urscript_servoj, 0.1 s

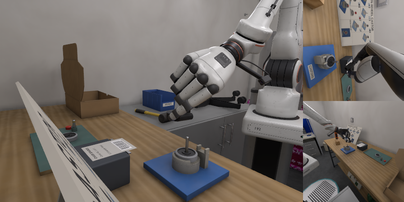R joints 16 0 133 -123 16 70, 578 -232 163, 14 -65 -74, 99 16 4, 13, tips 22 41 176, 22 85 178, 9 64 89, -15 61 79, -31 60 72. Torso joints 521. Base. Camera 1014 -46 291, -84 -51 -21, -52 85 3
servoj([0.2812, -0.0031, 2.3153, -2.1440, 0.2847, 1.2196])
rq_move(231)
set_thumb([0.022, 0.041, 0.176])
set_index([0.022, 0.085, 0.178])
set_middle([0.009, 0.064, 0.089])
set_ring([-0.015, 0.061, 0.079])
set_little([-0.031, 0.060, 0.072])
set_torso([0.521])
set_base([0.000, 0.000, 0.0000])

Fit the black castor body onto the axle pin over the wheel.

servoj([0.1979, -0.0133, 2.3705, -2.1420, 0.3361, 1.2236])
rq_move(255)
set_thumb([0.024, 0.057, 0.172])
set_index([0.024, 0.071, 0.174])
set_middle([0.009, 0.064, 0.090])
set_ring([-0.015, 0.062, 0.079])
set_little([-0.030, 0.059, 0.072])
